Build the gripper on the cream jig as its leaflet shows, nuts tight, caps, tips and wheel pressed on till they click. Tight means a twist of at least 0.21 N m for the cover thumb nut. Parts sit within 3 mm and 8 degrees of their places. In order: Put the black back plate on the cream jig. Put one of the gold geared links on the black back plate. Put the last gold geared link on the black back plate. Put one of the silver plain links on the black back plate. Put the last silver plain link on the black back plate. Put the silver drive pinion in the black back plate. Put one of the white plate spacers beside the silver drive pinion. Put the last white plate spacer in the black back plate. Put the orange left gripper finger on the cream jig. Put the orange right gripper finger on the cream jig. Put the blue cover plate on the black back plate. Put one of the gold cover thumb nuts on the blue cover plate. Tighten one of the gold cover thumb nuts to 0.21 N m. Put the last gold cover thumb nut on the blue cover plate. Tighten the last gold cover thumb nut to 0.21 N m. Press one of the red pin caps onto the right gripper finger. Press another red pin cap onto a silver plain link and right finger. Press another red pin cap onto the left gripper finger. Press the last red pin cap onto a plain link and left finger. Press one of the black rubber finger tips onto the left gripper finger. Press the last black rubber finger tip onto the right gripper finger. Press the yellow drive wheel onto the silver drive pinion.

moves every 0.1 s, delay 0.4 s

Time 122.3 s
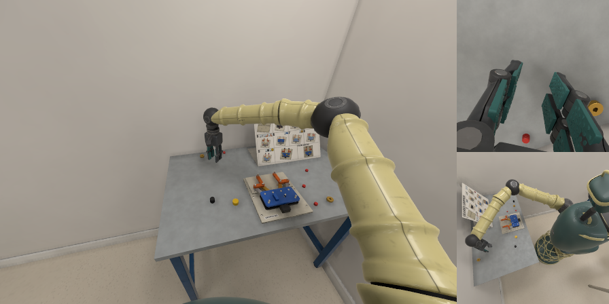C534 R480625424500600499410501544038e578540355

R479505520502479500500
R487503513502487500500
R494501506502494500500
hold
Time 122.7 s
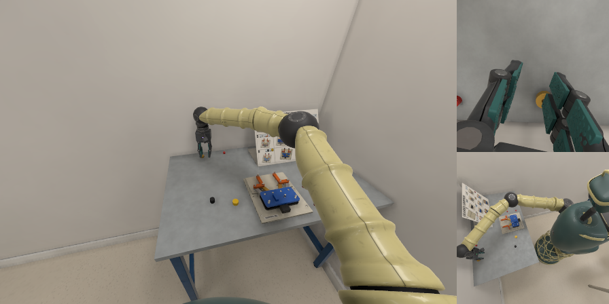C534 R464628438500600498400500495038e557552359

R500499500501500500500
hold
R500501500500500500508
R500508498
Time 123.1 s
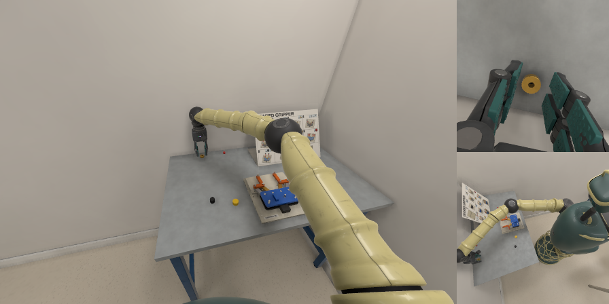C534 R459629442500600500402500478038e546557360

R500514496
R500515497
R501512499
R501509500
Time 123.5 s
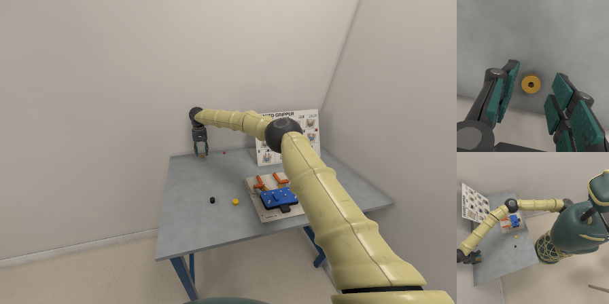C534 R459630442500600500402500478046e546557360

R500506500
hold
hold
R500500500
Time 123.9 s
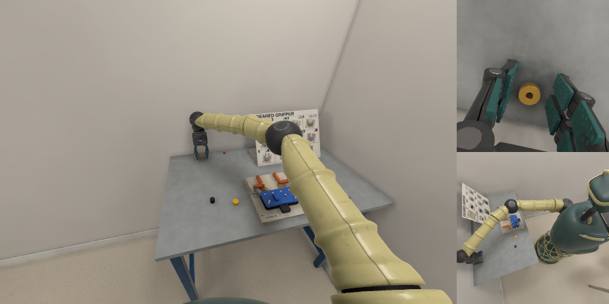C534 R460636441500600500402500478046e547560360

hold
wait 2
R500500499500500500460
R500500499500500500460
R500499500500500500460
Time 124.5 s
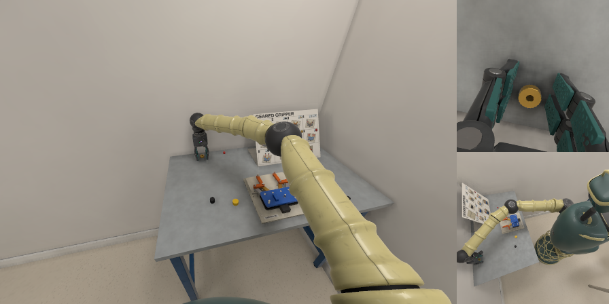C534 R459637441500600500402500478046e547561360

R500499500500500500473
hold
hold
R500498500
R500495500
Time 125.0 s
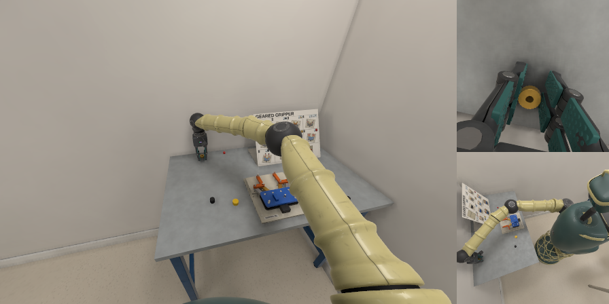C534 R459637441500600500402500478026e547560360

R503489497
R508483491
R516481483500499500500
R524484473
R530489466500499500500
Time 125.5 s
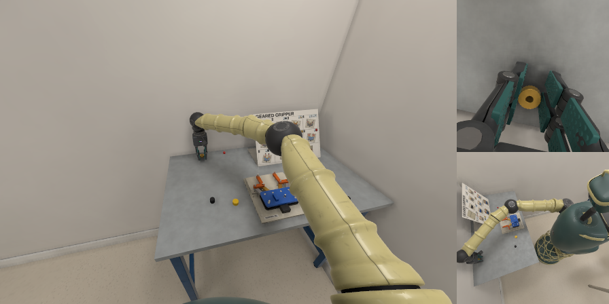C534 R460636441500600500402500478026e547560360

R533491463499498500500
R534492463
R534493463499499500500e547482488
R535494462499498500500e546483486
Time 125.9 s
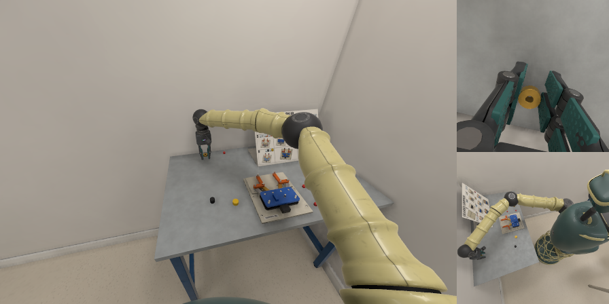C534 R468629432500600501403500477026e560552360

R535494462
R534494462
R534494462498499500500
R534494462499498500500
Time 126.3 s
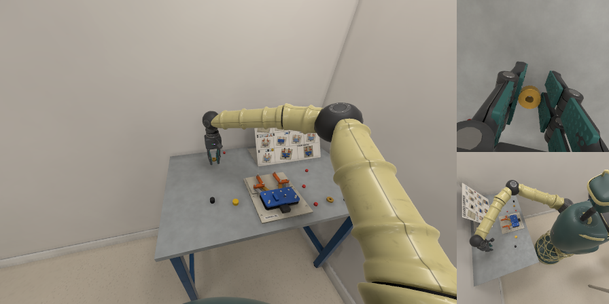C534 R483626416500600502403500475026e582544355

R535495462499498499500
R535495462499498499500
R534495462
R534496462499499500500
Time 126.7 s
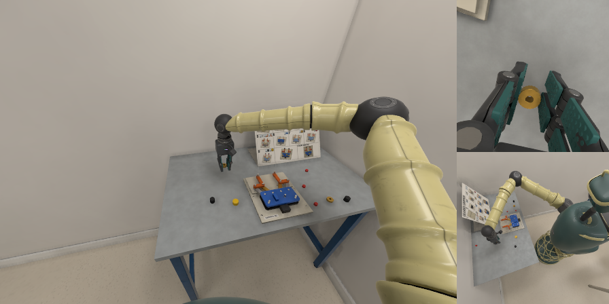C534 R498623400499600501404500473026e602538348

R534496463499498500500
R534497463
R535497462499499499500
R535499462499499499500
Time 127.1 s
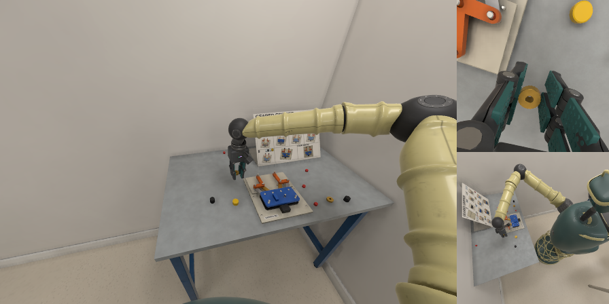C534 R514621384500600501404500471026e620535339

R534500462499498499500
R532502464
R529503469499499500500
R523504475
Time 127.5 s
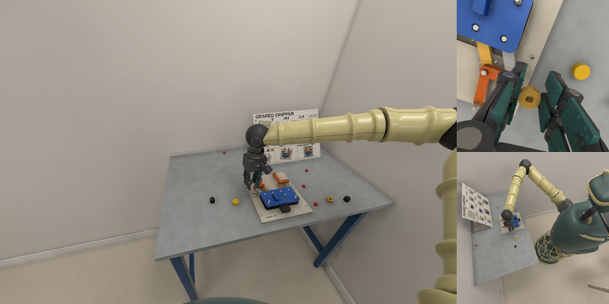C534 R529620367500600501405500469026e637534326

R516504482499499499500
R508502490
R502500497
R500500499
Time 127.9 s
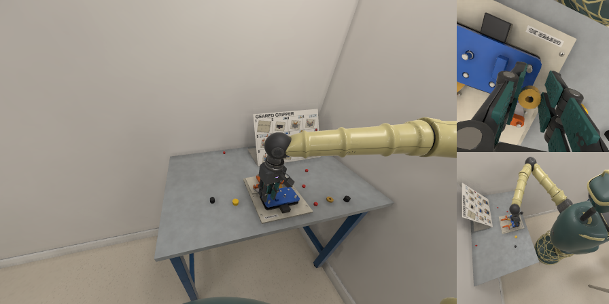C534 R542621353499600501406499467026e652536313

hold
hold
R499501499
R498502499
R498502499
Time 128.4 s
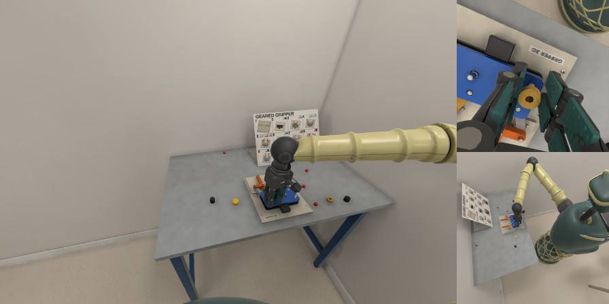C534 R546622349500600500406500466026e656537308

R499502499
R500504500
R500506500
R499508500
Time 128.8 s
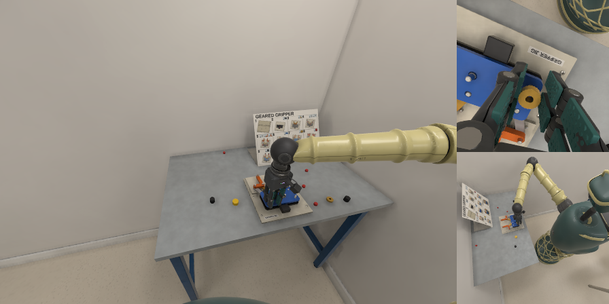C534 R545623349500600500406500466026e656537309

R500509500
R500505500
hold
hold
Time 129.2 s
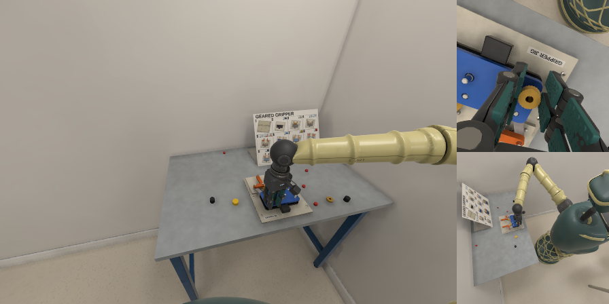C534 R545625349500600500406500466026e656538309

R497501499500522500500
R495501499500543500500e496495503
R494501500500550500500e495495504
R494501501500551501500
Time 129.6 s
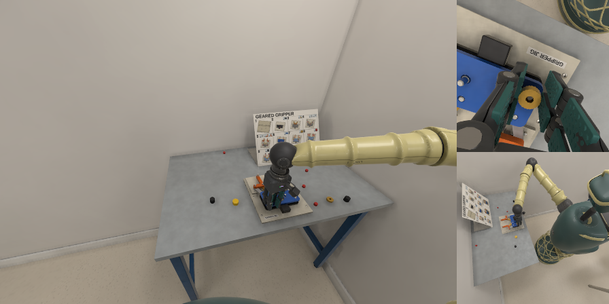C534 R545627349500600500406500466026e655538310

R494500502500551501500
R495500503500551500500
R495500504500551500500
R496500504500551501500e494493503
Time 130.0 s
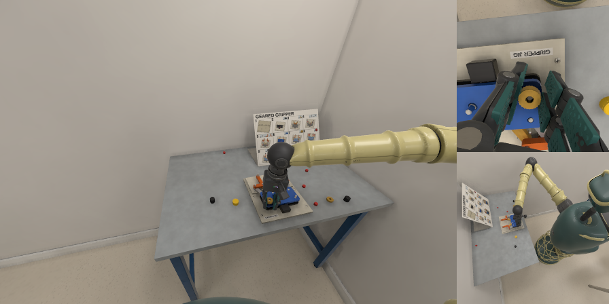C534 R543627349500600500403500525026e654536311

R497500505500551501500e495494502
R498500506500552501500e495492501
R499500506500553500500e495491500
R500500506500553500500e495491500
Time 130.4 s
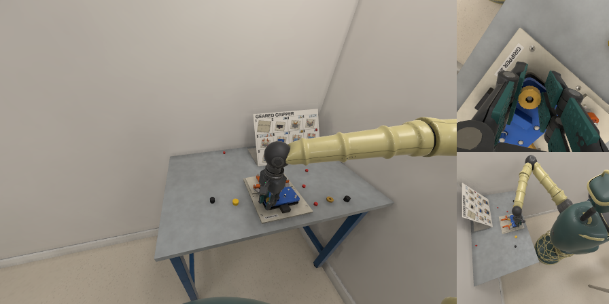C534 R541627350501600500448500586026e650531313

R502500505500553500500
R503500505501553500500
R504500504500553500500
R504499503500553500500
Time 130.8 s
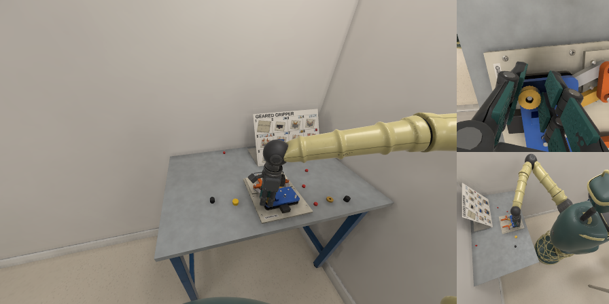C534 R541627353500600500525500597026e647528313

R503499501500539500500
R501499500500517500500
hold
hold
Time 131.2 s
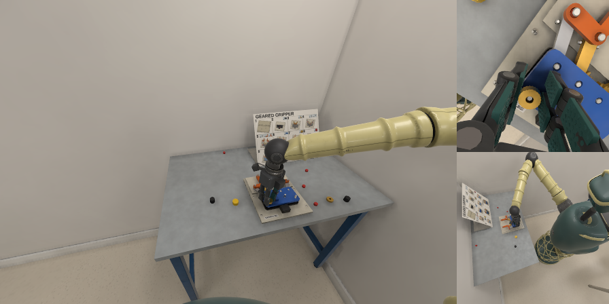C534 R543627355500600500587500549026e646523312

R499499500500500500510
R499499500500500500506
hold
hold
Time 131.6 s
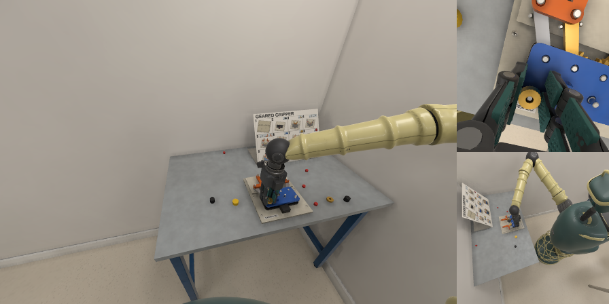C534 R543627355500600500597500526026e645521311

R500500500500495500500e502504501
R497500499500476500500e503509503
R495500498500456500500
R495500496501448500500
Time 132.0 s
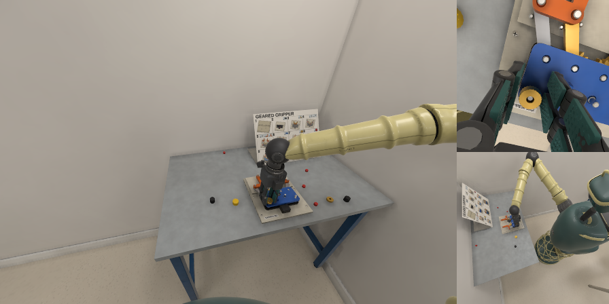C534 R543627355500600500597500526032e645521311

R496500495501447500500
R497500494500447499500
R498500495500447499500e505512502
R499500494500447500500e506515501
